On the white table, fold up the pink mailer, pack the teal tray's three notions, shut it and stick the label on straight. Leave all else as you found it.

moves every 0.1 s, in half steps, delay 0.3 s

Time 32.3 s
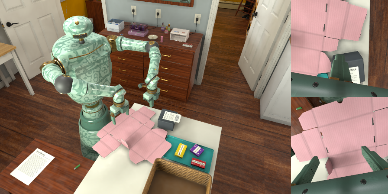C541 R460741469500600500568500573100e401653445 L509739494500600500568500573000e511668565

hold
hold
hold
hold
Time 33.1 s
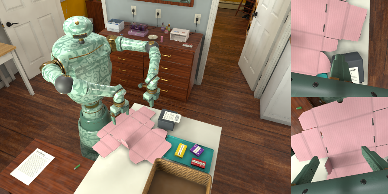C541 R460742469500600500568500574100e400653445 L509739495500600500568500573000e510668565

R494584506500498497500 L513594499500498500500
R496566504e504554499 L510578499
R499552501e501554499 L504562499499498499500
R499550501500500500500e501548501 L503552500
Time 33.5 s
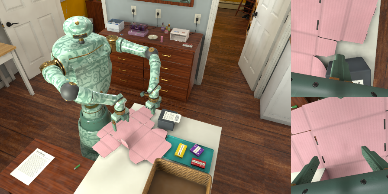C541 R459761470499600500567500574100e404664445 L512759494500600500566500575000e509679563

R499546501e504540504 L500542500
R499540501 L499536501
R500524500 L499522501
hold
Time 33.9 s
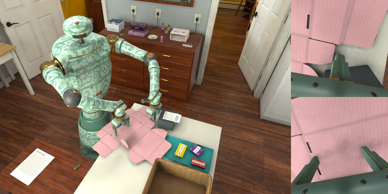C541 R459773471500600500567500575100e405675445 L514771494500600500566500575000e507688561

hold
L501500496
L500498494500502500500
L496498490
L493496487
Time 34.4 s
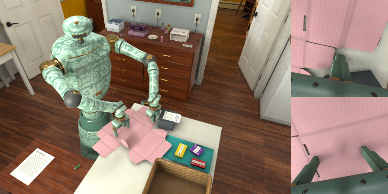C541 R459774471501600500567499575099e405678445 L513775494500600500566500575000e506691560

L493486490496500504500
L493474490490500510500
L492468486483500517500
L489468483476500521500
